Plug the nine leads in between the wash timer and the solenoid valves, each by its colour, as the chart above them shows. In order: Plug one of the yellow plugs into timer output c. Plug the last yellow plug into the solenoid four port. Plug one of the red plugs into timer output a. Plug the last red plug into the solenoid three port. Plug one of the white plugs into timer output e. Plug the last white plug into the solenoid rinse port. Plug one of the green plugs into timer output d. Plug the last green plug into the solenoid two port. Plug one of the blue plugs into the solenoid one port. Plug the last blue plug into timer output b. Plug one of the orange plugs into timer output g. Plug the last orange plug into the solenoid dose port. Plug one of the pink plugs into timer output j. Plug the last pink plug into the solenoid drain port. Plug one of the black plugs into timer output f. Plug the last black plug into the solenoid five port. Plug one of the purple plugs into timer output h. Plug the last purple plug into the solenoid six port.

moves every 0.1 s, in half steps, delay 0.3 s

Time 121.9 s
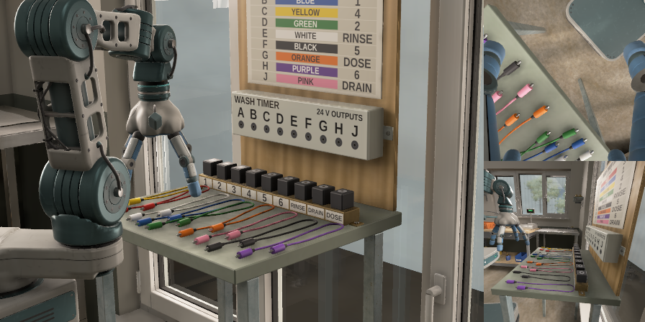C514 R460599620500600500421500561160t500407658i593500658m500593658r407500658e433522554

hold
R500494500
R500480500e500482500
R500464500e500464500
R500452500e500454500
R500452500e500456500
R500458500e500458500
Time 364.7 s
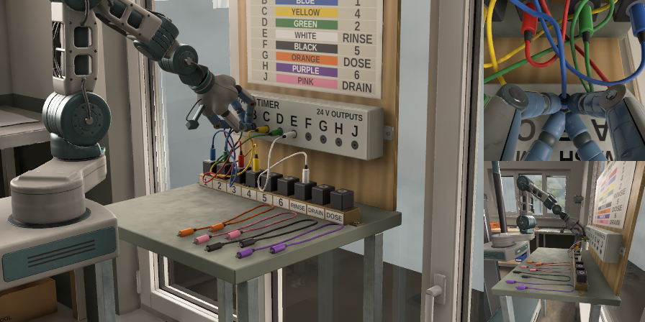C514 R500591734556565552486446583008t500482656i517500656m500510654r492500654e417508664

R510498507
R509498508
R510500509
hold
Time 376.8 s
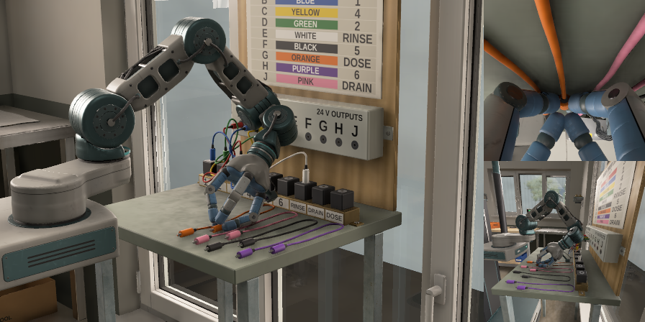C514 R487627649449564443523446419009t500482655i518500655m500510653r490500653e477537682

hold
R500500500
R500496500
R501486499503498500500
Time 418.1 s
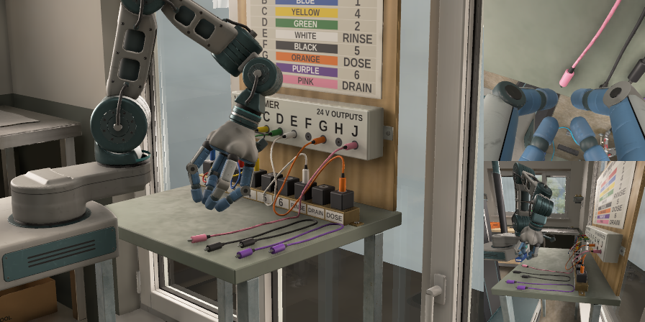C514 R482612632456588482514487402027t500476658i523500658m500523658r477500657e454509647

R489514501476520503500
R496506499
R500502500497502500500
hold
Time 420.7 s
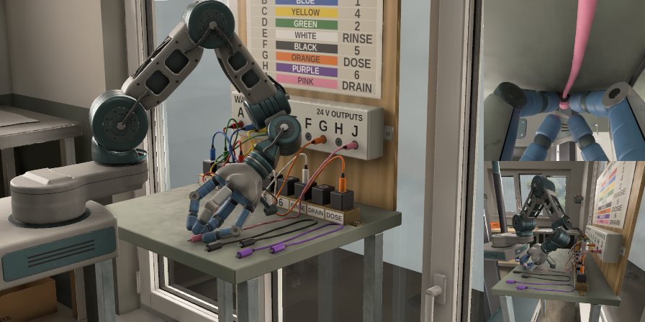C514 R478627633433564462496446416019t500480656i520500656m500518658r482500657e484528660

Rr512500493
Rt500510495m500489493
hold
hold
R501502499
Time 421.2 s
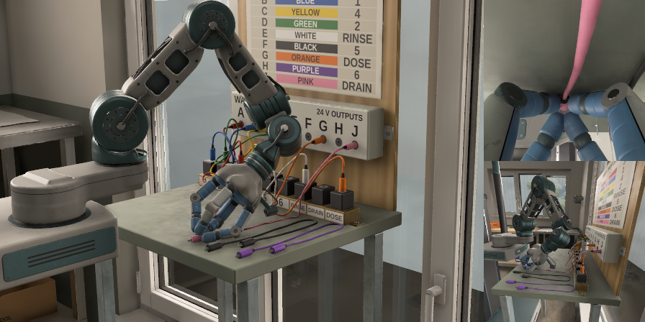C514 R478627633434564462496446416008t500482655i518500655m500509653r490500653e484528660

R501496499
R501486499503500497500
R500476500503500494500t500508496i486500492m500492495r508500495
R504464504508500488500t500503498i492500496m500498499r502500499
R512456508515500481500t500502499i494500497m500501500r500500501
R522450512521498471500
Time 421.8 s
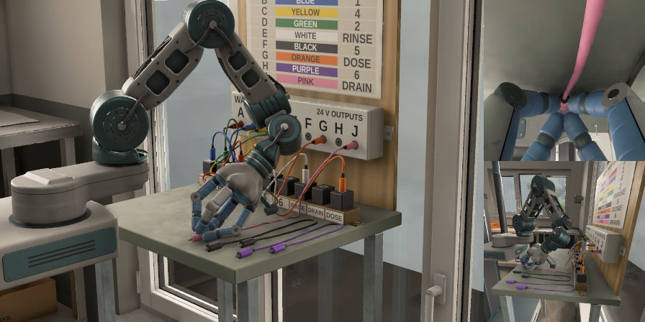C514 R479626633434565462496447415008t500482655i518500655m500509653r490500653e483527659

R529450515526498465500t500504499i493500497m500498499r502500499
R539452522530498460500i494500498m500498500r502500499
R550454528532498456500t500505498i492500496m500496498r504500497
R557458532532498456500t500507497i489500495m500494497r506500497
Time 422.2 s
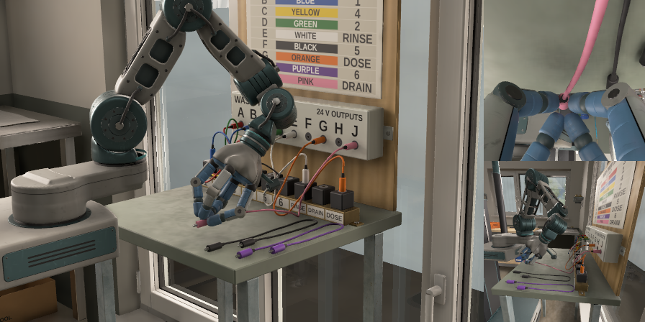C514 R482617635447580471489459409012t500480656i518500655m500512653r488500654e465514655

R561462536530498457500t500508496i487500493m500492495r508500495
R569466537529498459500t500509495i485500492m500491494r509500494
R572470540528498460500t500510495i483500491m500489493r511500493
R575474543528498460500t500511495i483500491m500488493r512500493
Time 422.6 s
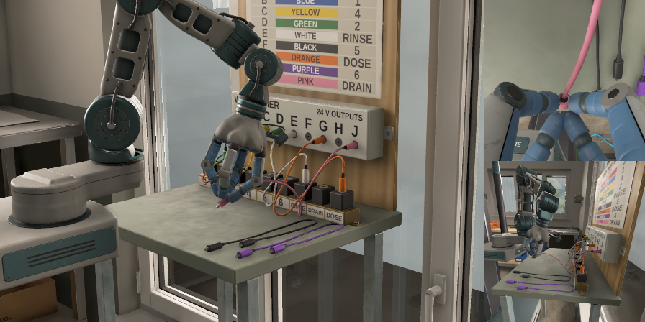C514 R492609641472595487482482403011t500480656i518500656m500511653r489500653e450509652

R576480544529498459500
R576486544529498456500
R577492545529498456500
R579500547529496456500
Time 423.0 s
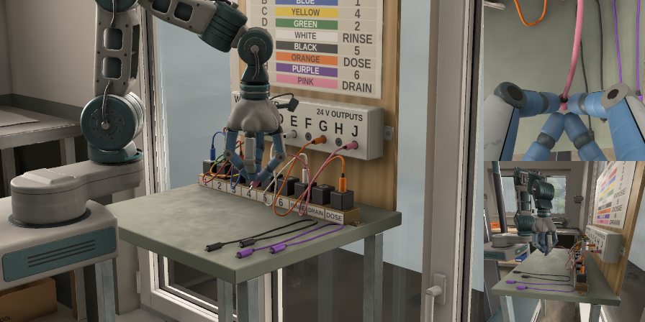C514 R507602650500600506482506402009t500481655i517500655m500509652r490500653e441508651

R580508545527496457500
R573516541525498463500
R560522538520500469500
R544526529514500478500
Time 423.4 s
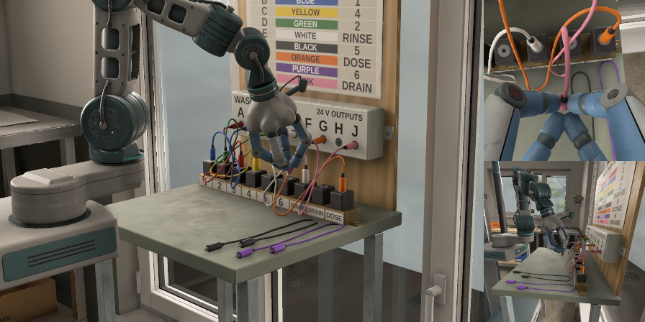C514 R524600660530592526490530405009t500481655i517500655m500509652r490500653e442508649

R528526520509500487500
R516520509504500493500
R506514503t500508496i486500493m500492496r508500496
Rt500504498i493500496m500498499r502500499
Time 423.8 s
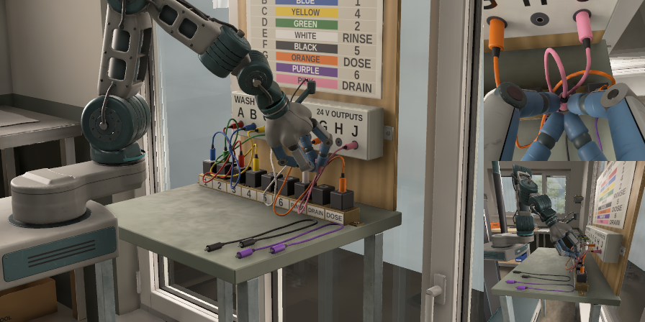C514 R538604668549578539500545411009t500482655i517500655m500509652r490500653e452510646

Rt500502499i495500498m500501500r499500500
R500502500t500503499
Rm500499500r501500500
Rr502500499
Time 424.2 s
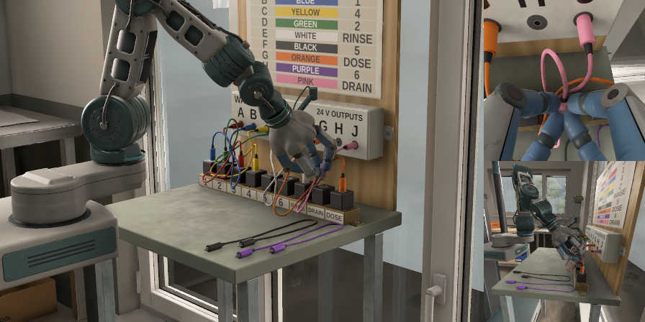C514 R539606669551577540501546411010t500481655i518500655m500510653r490500653e454510646

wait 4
R501502501t500504498i492500496m500497498r503500498
R501508501t500505498m500496498r504500498
R500510500
R500510497
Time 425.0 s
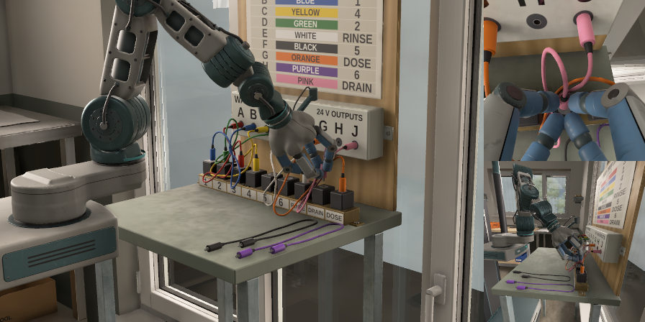C514 R539606669551577540501546411012t500480656i519500656m500511654r488500654e454510646

R500508497
R500508500
R501506501
R500506500
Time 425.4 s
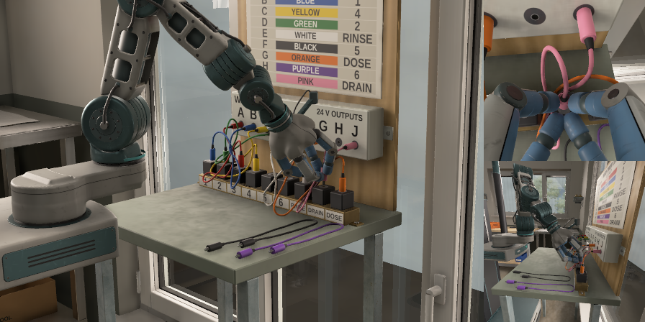C514 R540608669551577540501546411011t500481656i518500656m500511653r489500653e455510646

R500504500
R500504500
R500506500t500507497i489500495m500494497r506500497
Rt500508497i487500494m500492496r508500496
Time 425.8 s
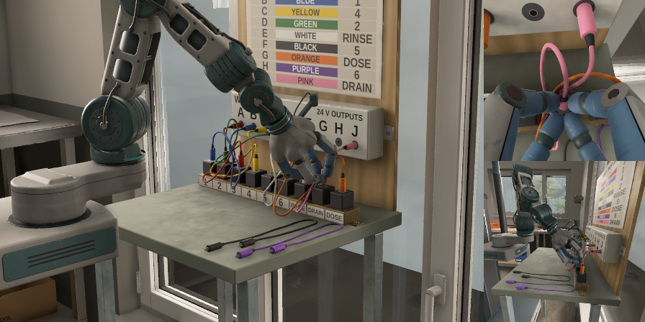C514 R540609669551576540501546411011t500481656i518500655m500511653r489500653e456511645

Rt500510495i484500492m500490494r511500494
Rt500511495i482500491m500488493r512500493
Rt500513493i480500489m500486491r514500491
Rt500513493i479500488m500485490r515500490
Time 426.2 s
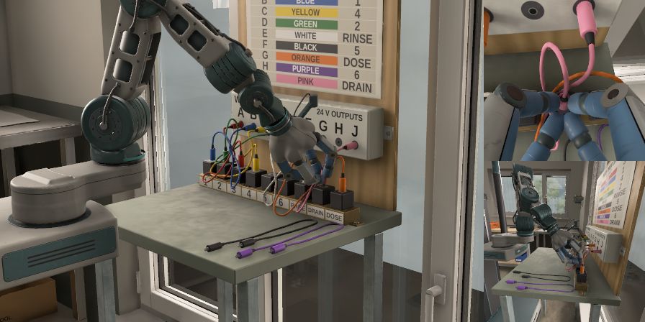C514 R540610669551576540501546411009t500481656i517500655m500510653r490500653e456511645

hold
Rr515500491
R499506501
R499508501
R500508500
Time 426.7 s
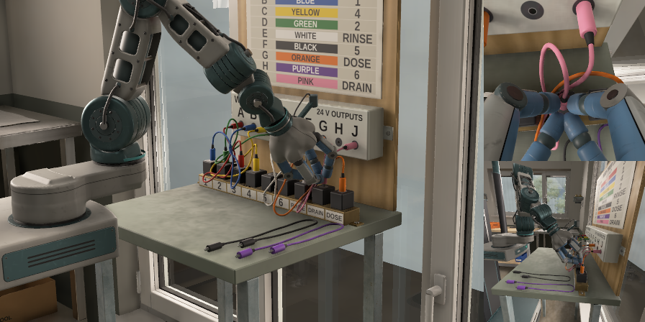C514 R540610669551576540501546411008t500482655i517500655m500509653r490500653e456511645

R501510501
hold
hold
hold
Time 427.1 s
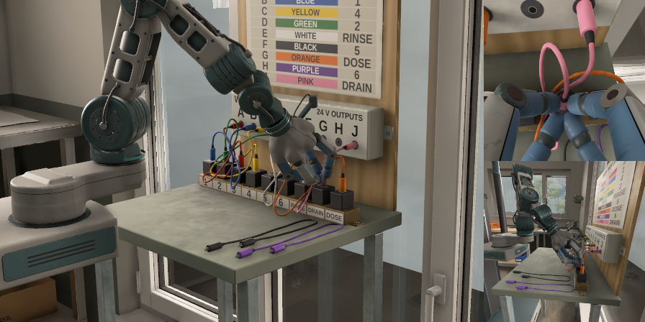C514 R540610669551576540501546411008t500482655i517500655m500509653r491500653e457511645

R499512501
R499514501
R499518501
R500520500
hold
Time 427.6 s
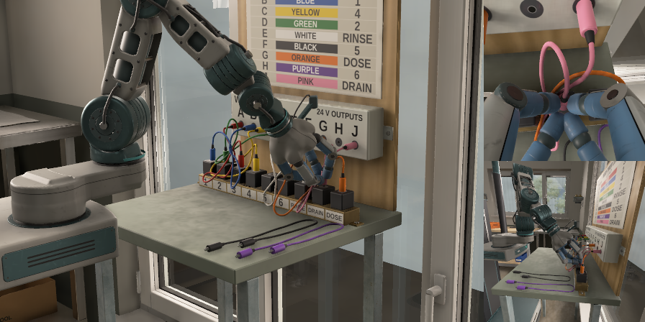C514 R540610669552576540501546411008t500482655i517500655m500509653r491500653e457511645

R499518501
hold
hold
R500506503501500501500t500509496i485500491m500488492r512500492
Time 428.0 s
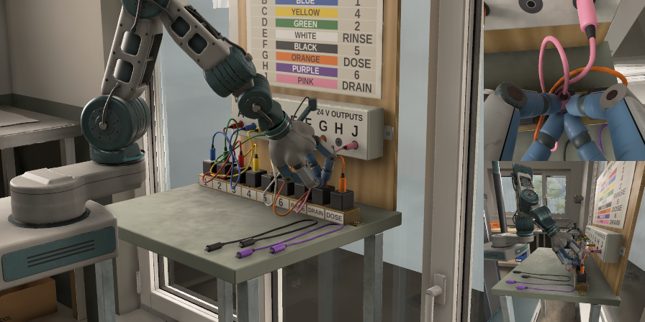C514 R540612669551576540501546411006t500484654i515500654m500509653r491500653e458511645

R501502501500500500500t500502499i495500497m500499498r501500498
R501502501500500500500t500493502i507500502m500513503r488500503
R500498503t500490504i512500504m500517505r484500505
R502486504t500489504i513500504
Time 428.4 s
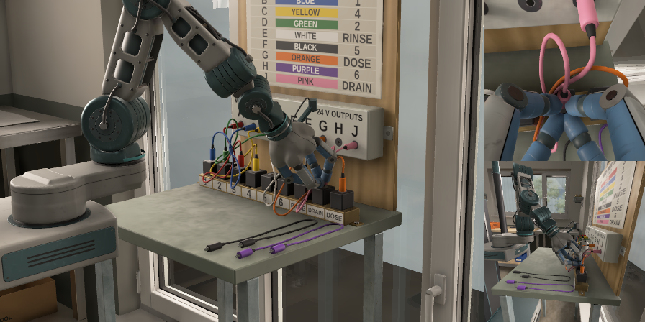C514 R540612669552575540501546411006t500484654i515500654m500509653r490500653e458511644

R503476505499500501500t500492503i511500503m500512504r487500504
R506476508t500495501i504500501r490500503
R507480507499500501500i499500500m500502501r497500501
R506490505t500501500r501500500
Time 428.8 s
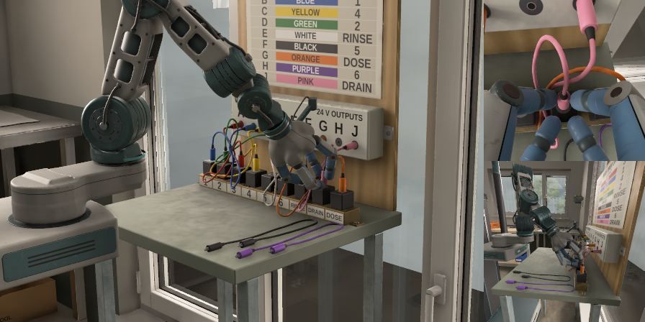C514 R540611669552575540501547412028t500475657i524500657m500521656r479500656e457511645

R503496503t500503499
Rm500499499
hold
hold
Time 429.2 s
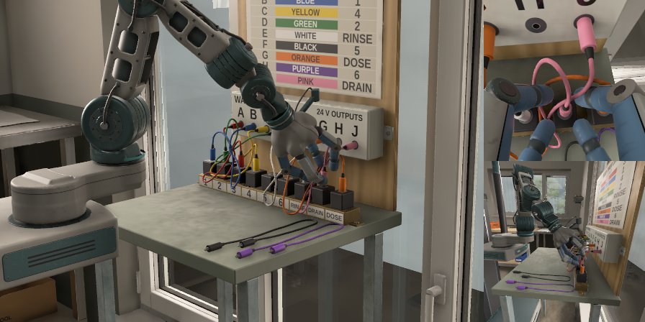C514 R541607670551576540501546411038t500471658i527500658m500527658r472500658e455510646

Rt500512500i488500500m500488500r512500500
Rm500489500
Rt500503499i494500498m500496499r506500498
Rt500513493i478500488m500480489r522500488
Rt500521488i467500479m500470481r532500480
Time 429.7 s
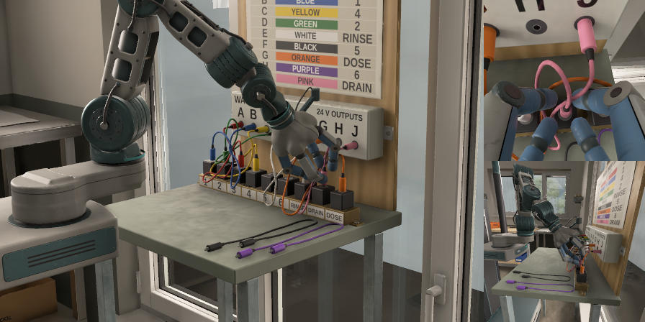C514 R541607670551576540501546411018t500482658i519500658m500519658r481500658e455510646

Rt500515493i478500488m500480489r520500489
Rt500516491i475500485m500478487r521500487
Rt500519489i471500481m500474483r525500483
R503504500t500521488i468500477m500471480r528500480
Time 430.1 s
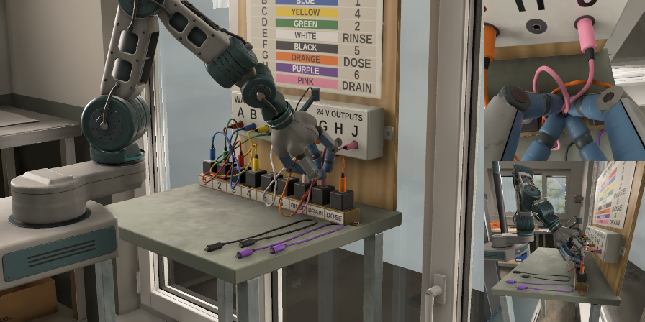C514 R541607670551576540501546411009t500485656i514500656m500513655r489500655e455510646

R503510500t500523486i465500473m500468476r531500476
R501518501t500524485i463500471m500466474r533500474
R501528501t500524484i461500469m500465472r534500472
R504532498i462500470m500467474r533500473
R505534497t500525485i466500474m500473480r529500478
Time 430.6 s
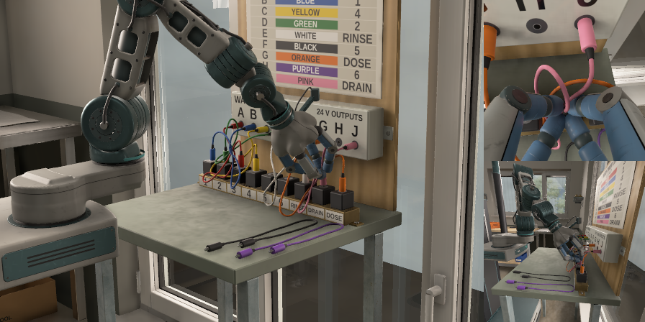C514 R541607670551576540501546411007t500486655i514500656m500512655r490500654e455510646

R503534503
R502534504t500525484i464500472m500473478r530500476
R502526504t500526484i463500471m500472478
R503512503
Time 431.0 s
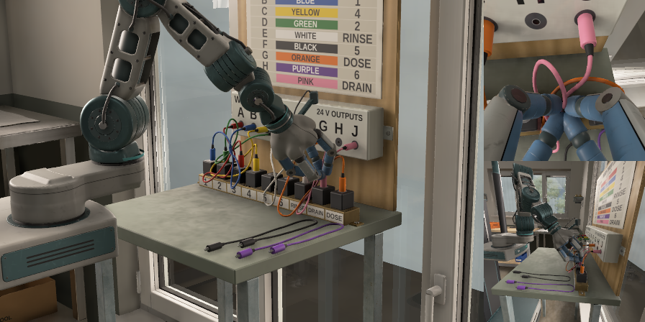C514 R541608670552575540502546411003t500485656i513500656m500507652r492500653e457511646

R502506504m500471477
R502506504
R502506504t500525484i464500472m500472478
Rt500524485r530500477
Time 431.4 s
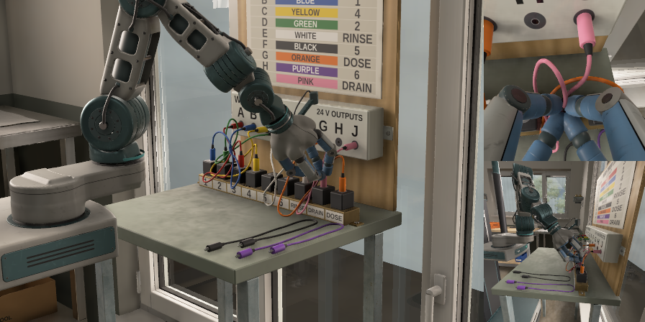C514 R541608670552575540501546411004t500485656i513500656m500508652r492500653e456511645

Ri465500473m500473479
Rr529500477
R501500501i466500474
hold
R501502501
hold
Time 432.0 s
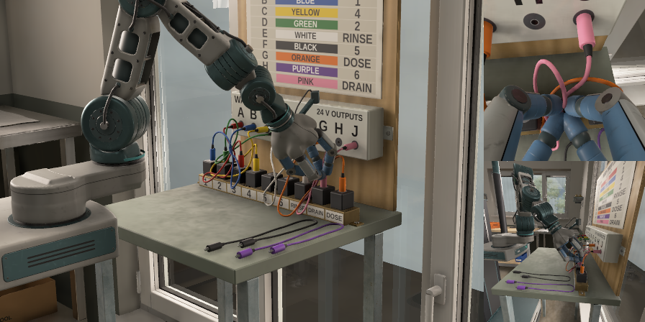C514 R541608670551576540501546411004t500485656i513500656m500508653r491500654e456511646

R500500500500500500500
hold
Rt500524485
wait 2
R501502501t500520488i470500478m500477484r525500482
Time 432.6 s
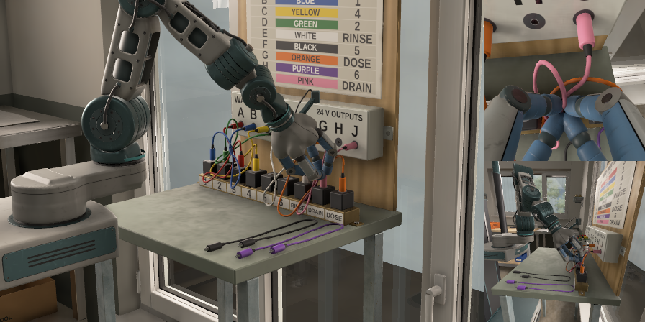C514 R541608670551577539500546411004t500485656i513500656m500508653r491500654e455511646

R502506504t500509495i486500491m500492495r509500494
Rt500496500i504500499m500509503r492500502
R502506504t500492502i510500502m500514505r486500504
Rt500492502i510500501r485500504
Rt500494502i509500502r491500503
Rt500498501i503500501r497500501
